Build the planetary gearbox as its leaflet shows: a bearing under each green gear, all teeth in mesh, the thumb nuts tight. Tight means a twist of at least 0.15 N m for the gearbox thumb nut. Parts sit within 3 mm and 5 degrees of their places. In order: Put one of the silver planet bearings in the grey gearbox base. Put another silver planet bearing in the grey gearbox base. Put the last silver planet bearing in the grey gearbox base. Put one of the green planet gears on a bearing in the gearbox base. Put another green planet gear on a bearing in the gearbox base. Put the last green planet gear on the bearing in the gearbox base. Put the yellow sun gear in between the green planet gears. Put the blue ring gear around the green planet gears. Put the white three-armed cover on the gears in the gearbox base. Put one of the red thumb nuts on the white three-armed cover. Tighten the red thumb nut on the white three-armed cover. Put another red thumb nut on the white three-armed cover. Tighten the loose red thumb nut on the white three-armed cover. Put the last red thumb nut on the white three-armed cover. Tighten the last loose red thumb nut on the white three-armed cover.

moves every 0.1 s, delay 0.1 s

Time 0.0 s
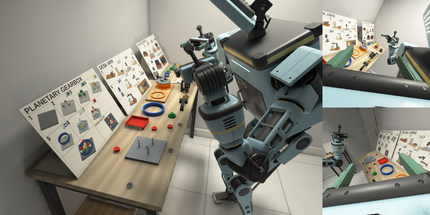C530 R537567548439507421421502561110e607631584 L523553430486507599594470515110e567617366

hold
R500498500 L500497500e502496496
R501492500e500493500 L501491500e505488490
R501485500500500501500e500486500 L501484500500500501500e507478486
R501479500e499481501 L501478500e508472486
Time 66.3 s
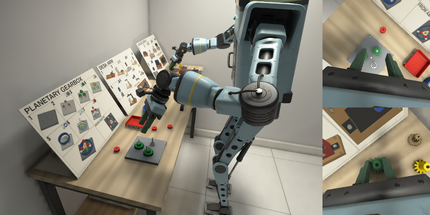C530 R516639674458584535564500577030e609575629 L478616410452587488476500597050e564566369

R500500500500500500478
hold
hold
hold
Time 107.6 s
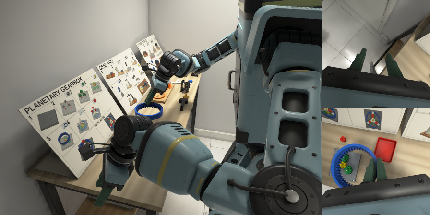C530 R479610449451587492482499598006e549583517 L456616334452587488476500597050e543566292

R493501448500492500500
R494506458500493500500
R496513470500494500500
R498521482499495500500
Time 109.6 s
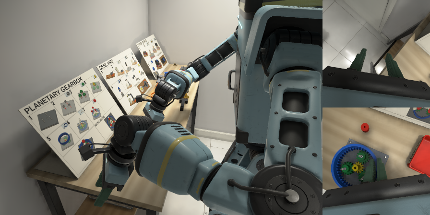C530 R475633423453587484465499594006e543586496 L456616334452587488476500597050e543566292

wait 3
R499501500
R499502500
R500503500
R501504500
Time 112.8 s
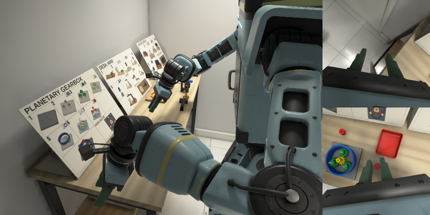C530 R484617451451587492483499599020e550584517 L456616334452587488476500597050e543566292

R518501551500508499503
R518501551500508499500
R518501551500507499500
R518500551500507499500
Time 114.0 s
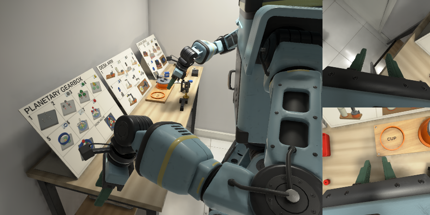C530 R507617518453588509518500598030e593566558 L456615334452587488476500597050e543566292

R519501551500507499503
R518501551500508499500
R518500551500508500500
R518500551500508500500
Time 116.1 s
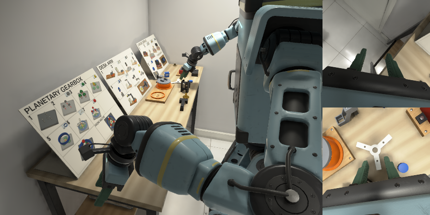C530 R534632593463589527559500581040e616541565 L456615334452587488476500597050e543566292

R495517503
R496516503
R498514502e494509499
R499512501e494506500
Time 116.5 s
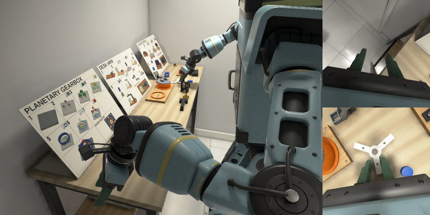C530 R532639594463589526559501581025e614547564 L456616334452587488476500597050e543566292

R499507500
hold
hold
R500501500500500500475
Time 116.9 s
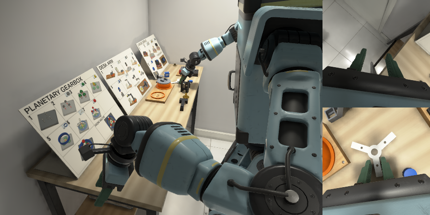C530 R531642595463589526559500581025e612549564 L456616334452587488476500597050e543566292

hold
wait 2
R500500500
hold
hold
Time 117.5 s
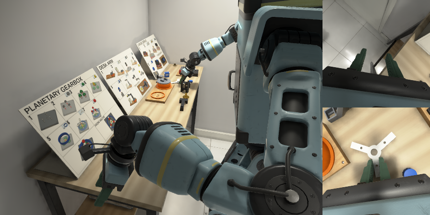C530 R531642595463589526559500581015e612549564 L456616334452587488476500597050e543566292

R500491500
R500480500
R499465498500498500500
R498456495500494500500
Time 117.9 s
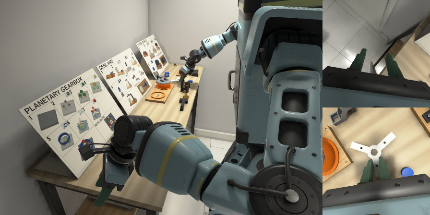C530 R531636595463589526559500581015e613546565 L456616334452587488476500597050e543566292

R497450492500491500500
R496451487500489500500
R492465472500488499500
R488481456499489500500
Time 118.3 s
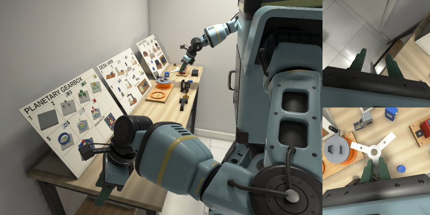C530 R530616590460589522547500588015e618533566 L456615334452587488476500597050e543566292

R486494449499490500500
R485498447500489500500
R484500446500489500500
R485499447500490500500
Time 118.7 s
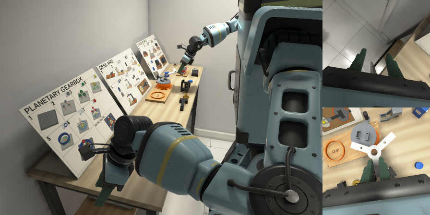C530 R524613568457589515532500595015e618533566 L456616334452587488476500597050e543566292

R485500447500490500500
R485500447499489500500
R485500447499489500500
R485499446500489501500
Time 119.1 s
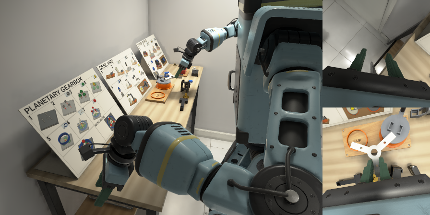C530 R518613545456589508517500598015e613542566 L456616334452587488476500597050e543566292

R486500446500490501500e475529494
R486500447500490500500e472529492
R485500447500489500500e469531489
R486501446500489500500e467532486
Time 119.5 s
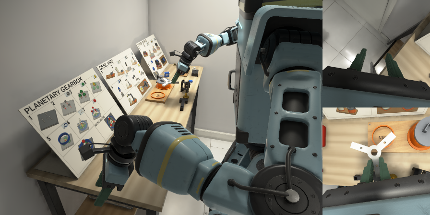C530 R512613522455589501502500600015e603555563 L456615334452587488476500597050e543566292

R486500446500490500500e465530484
R486499447500490500500
R486499447500489500500
R486500447499489500500
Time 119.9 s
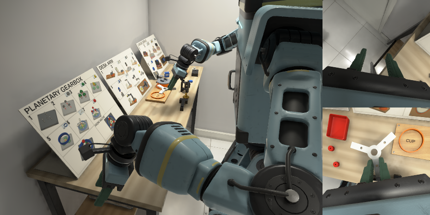C530 R506613498455589494487500599015e588568556 L456615334452587488476500597050e543566292

R486500447500490500500
R486500446500490500500
R486499447500490501500
R487500447500489501500
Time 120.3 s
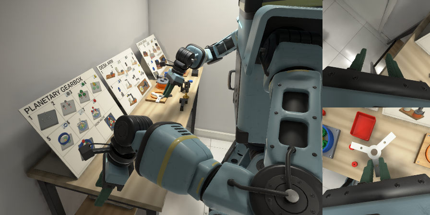C530 R500613475457589487471500596015e572578544 L456616334452587488476500597050e543566292

R486500447500489500500
R486500447500490500500
R487500447499490500500e467502465
R487500447499489500500e469500464
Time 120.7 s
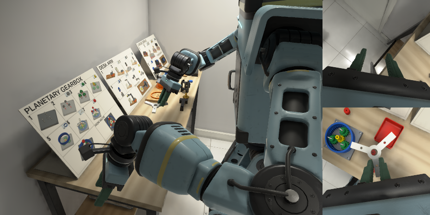C530 R494614452459589481457500590015e557582529 L456616334452587488476500597050e543566292

R486499447500489500500
R487499448500490501500
R488501451500490501500
R489504456500490501500
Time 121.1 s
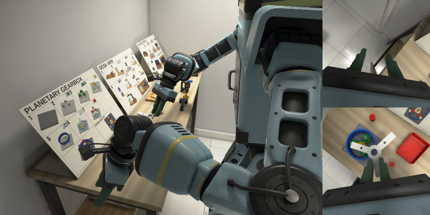C530 R489614430463589475443500582015e545582512 L456616334452587488476500597050e543566292

R492511468499491500500
R495518479499493500500
R497523488500494500500
R498524491500495501500
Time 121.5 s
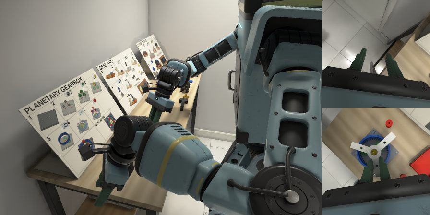C530 R486620417467589470434500575015e540582501 L456616334452587488476500597050e543566292

R499522494500496500500
R500519496500497500500
R500511498
hold
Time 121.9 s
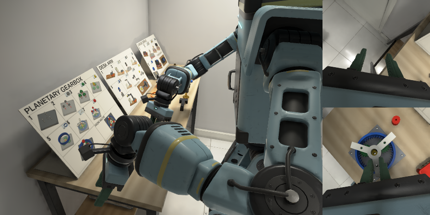C530 R485628414468589469430500571015e541584498 L456616334452587488476500597050e543566292

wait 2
R500500500
R501501499499499499500
R501502499
R500504500
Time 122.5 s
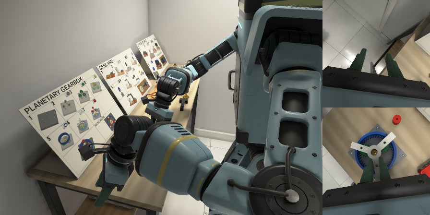C530 R486629414468589468429500571015e542584498 L456616334452587488476500597050e543566292

R500504500
R500503500
R500503500
R500505500
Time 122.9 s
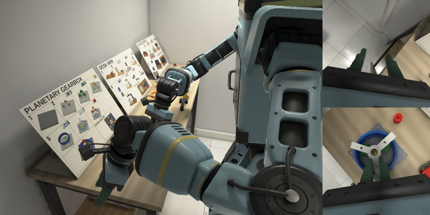C530 R486630414469589467429501570015e542585498 L456616334452587488476500597050e543566292

R500506500
R500506500
R500506500
R500506500
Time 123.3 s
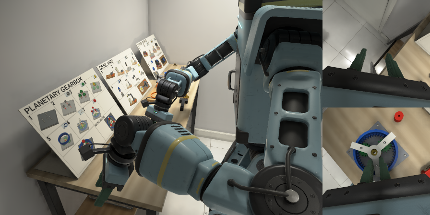C530 R486633414469589467429501570015e543585497 L456616334452587488476500597050e543566292

R500504500
hold
R500500500
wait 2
R500500500500500500514 L499502509500500498500
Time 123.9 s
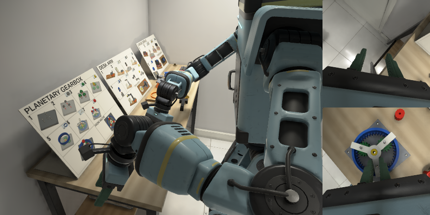C530 R486634414469589467429501570015e543586497 L456616334452587488476500597050e543566292

R500498500500500500507 L499504520501501496500
R500490500 L497506533501502494500
R500481503500501500503 L497507543501503492500
R503477516500507500500 L496508551501503490500
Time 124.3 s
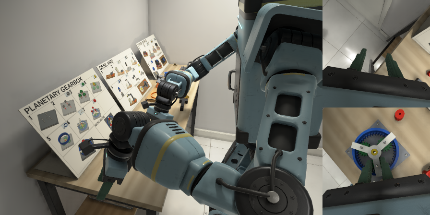C530 R486633414469589467429501570022e543585497 L456617342457589490478501597050e538572297

R506478531500513500503 L496508553502503489500
R508485544500515501500 L496508554502503490500
R510492552500515501503 L496508554502503490500
R512497556500516500500 L496509554502503490500e470504542
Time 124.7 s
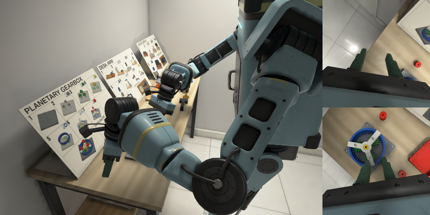C530 R488624426463589473440500580029e545585507 L453620364470595494482501598050e525582315

R511497556500517500504 L496508553502503490500e470498540
R511497555500517500500 L496508552501503490500e471493540
R512497555500517500503 L497509553502504489500e474494544
R512496556500517501500 L496509550502503490500
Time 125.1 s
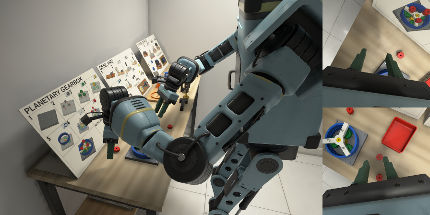C530 R493622450457589482462500592036e556586524 L452624387485599497487501599050e512582333

R512497556500517501504 L498513545502503491500
R512497556500516500500 L498514531501502493500
R512497556501516500503 L499513517501501496500
R512497556501517500500 L500509507501501498500
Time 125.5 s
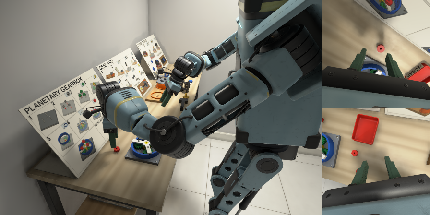C530 R498620474453588493486500599043e570583538 L450629406498600499492501600050e505580351

R512497555500517500503
R512496556500517501500
R512497556500517501504 L500500500
R513497556500517500500
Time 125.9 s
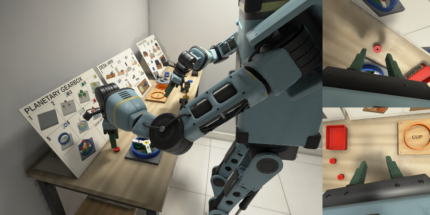C530 R503619498452588505511500599049e583577549 L450631407500600500493500600050e505580353

R513497556501517500503e527475519
R513496556501517501500
R513496556500517501503
R513498554500516500500
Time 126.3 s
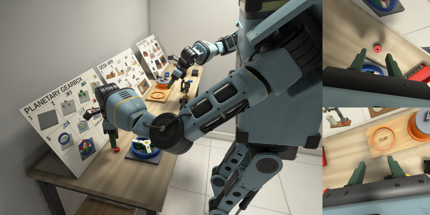C530 R508617522454587518535500594056e596567558 L450631407500600500493500600050e505580353

R512497550500515500500
R509497538500512500500
R506498525501508500500
R503500513
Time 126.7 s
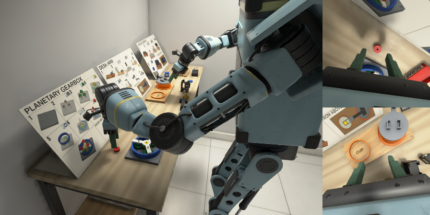C530 R513616543458587527555501584059e604558562 L450631407500600500493500600050e505580353

R501500504500501500504
hold
R500500500500500500497
hold
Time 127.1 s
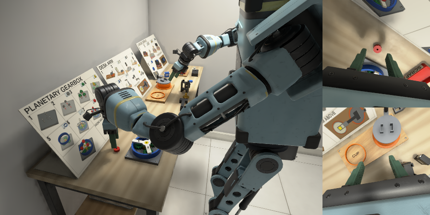C530 R514615546459587528557500582063e605556562 L450631407500600500493500600050e505580353

hold
hold
L500509501500500500490
L501518502500500500485
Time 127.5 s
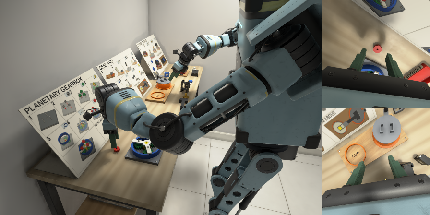C530 R514615546459587528557500582060e605556562 L450631407500600500493500600050e505580353

L502521502
L501518501
L500516500
L500514500
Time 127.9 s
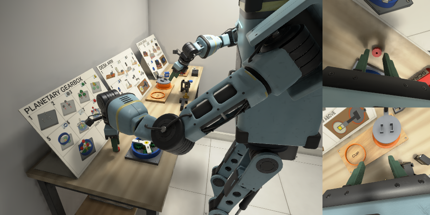C530 R514616546459587528557500582060e605557562 L450639408500600500493500600035e507582355

L500508500
hold
L500500500
L500500500500500500477
hold
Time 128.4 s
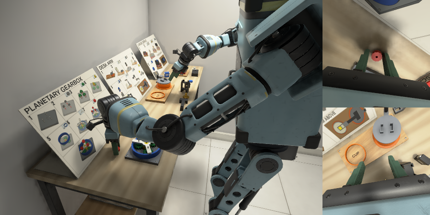C530 R513615546459587528557500582060e605556562 L450643408500600500493500600035e507583356

hold
L500500500
hold
hold
L500491500
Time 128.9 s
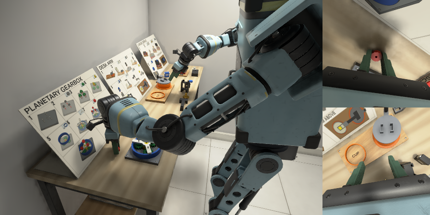C530 R514615546459587528557500582060e605556562 L450643408500600500493500600025e507583356

L500481500500501500500
L502469500501505500500
L506462501500510500500
L511462501500514500500
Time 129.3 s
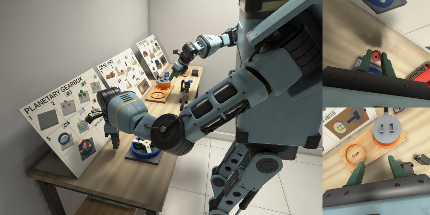C530 R513615546459587528557500582060e605556562 L451633408500600501498499600025e506581353

L518469502500517499500
R500500500 L530481503500518499500e500497483
L540492504500518499500e504502481
L538504504500516499500e507506485
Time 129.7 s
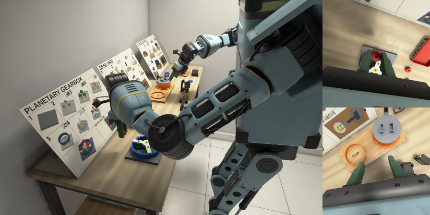C530 R513616546459587528557500582060e605556562 L461622409499600500523500597025e505578347

L529511503500513499500
L519515502500510499500
L511514502500508500500
L504508501
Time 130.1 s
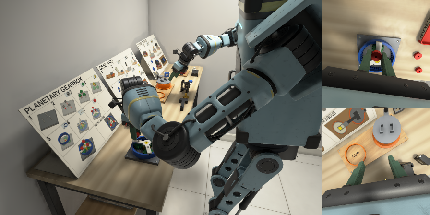C530 R513615546459587528557500582060e605556562 L472627411500600500540500592025e508581342

L501503500
hold
hold
L501502502
L503504503
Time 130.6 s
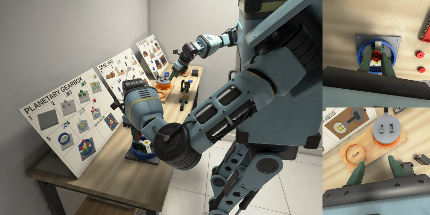C530 R513615546459587528557500582060e605556562 L473628411500600500542500591025e508582342

L503504502
hold
hold
hold
hold
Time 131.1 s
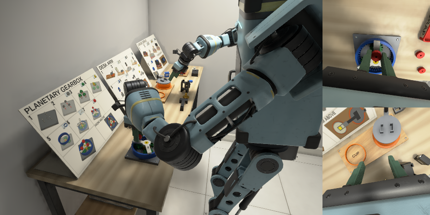C530 R513615546459587528557500582060e605557562 L474629412500600500542500591025e509582343

L499500501
L499502501
L500503501501500500500
L501504500
L500503499
